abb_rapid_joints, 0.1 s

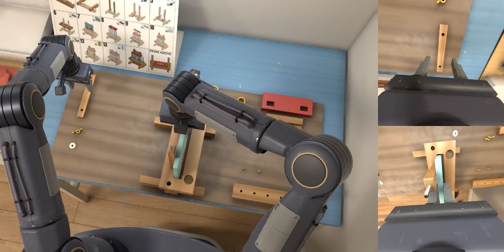R joints -2 46 42 93 -47 72 -117, 445 -8 225, 0 1 -100, -2 -100 -1, 12. L joints 7 54 -17 68 -6 54 -13, 578 357 88, 0 0 -100, 0 100 0, 52. Torso joints 549. Base. Camera 110 -91 1166, 34 7 -94, 18 -98 -1
T_ROB_R: MoveAbsJ [-2.0,46.0,42.2,93.2,-46.9,71.8,-116.9], vmax, fine, tool0;
T_ROB_R: g_MoveTo 12.3;
T_ROB_L: MoveAbsJ [6.7,53.6,-17.4,68.2,-6.4,53.8,-13.2], vmax, fine, tool0;
T_ROB_L: g_MoveTo 52.1;
Set_torso [549.1];
Set_base [0.0,0.0,0.0];

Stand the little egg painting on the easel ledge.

T_ROB_R: MoveAbsJ [-2.1,46.0,42.2,93.4,-46.9,71.8,-116.9], vmax, fine, tool0;
T_ROB_R: g_MoveTo 52.3;
